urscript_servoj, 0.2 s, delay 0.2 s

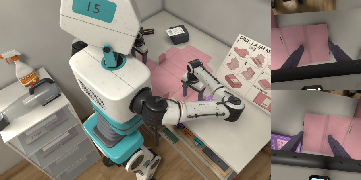R joints 74 39 -91 105 73 -87 69, 425 -174 19, 0 -8 -100, 3 100 -8, 91. L joints 67 54 -82 105 71 -87 50, 437 282 20, 0 8 -100, 2 100 8, 92. Torso joints 368. Base. Camera -260 -551 1081, 37 50 -78, 72 -69 -9
servoj([1.2921, 0.6783, -1.5948, 1.8322, 1.2814, -1.5106, 1.2097]) # right
rq_move(73) # right
servoj([1.1722, 0.9428, -1.4317, 1.8327, 1.2453, -1.5118, 0.8718]) # left
rq_move(72) # left
set_torso([0.368])
set_base([0.000, 0.000, 0.0000])

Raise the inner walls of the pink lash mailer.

servoj([1.3156, 0.6851, -1.5503, 1.8597, 1.3319, -1.5203, 1.2091]) # right
rq_move(75) # right
servoj([1.1959, 0.9568, -1.3875, 1.8611, 1.3132, -1.5265, 0.8685]) # left
rq_move(76) # left
set_base([0.000, 0.000, -0.0001])
